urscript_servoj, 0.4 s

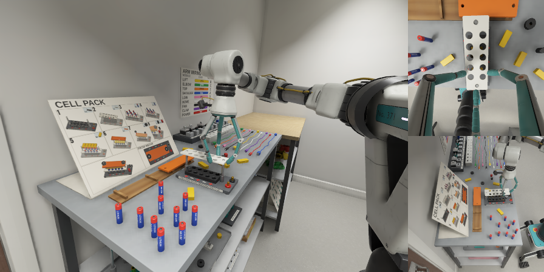R joints 102 52 -81 118 -82 98 15, 429 -149 95, 1 3 -100, -62 -79 -3, 55, tips 0 -33 199, 32 19 199, -27 16 199. Torso joints 258. Base. Camera 278 393 325, 35 -90 -27, -93 -37 5
servoj([1.7812, 0.9140, -1.4207, 2.0606, -1.4228, 1.7115, 0.2573])
rq_move(174)
set_thumb([0.000, -0.033, 0.199])
set_index([0.032, 0.019, 0.199])
set_middle([-0.027, 0.016, 0.199])
set_torso([0.258])
set_base([0.000, 0.000, 0.0000])

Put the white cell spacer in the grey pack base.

servoj([1.7646, 0.9183, -1.4289, 2.0680, -1.4422, 1.6961, 0.2572])
rq_move(197)
set_thumb([0.001, -0.019, 0.196])
set_index([0.016, 0.003, 0.194])
set_middle([-0.019, 0.009, 0.197])
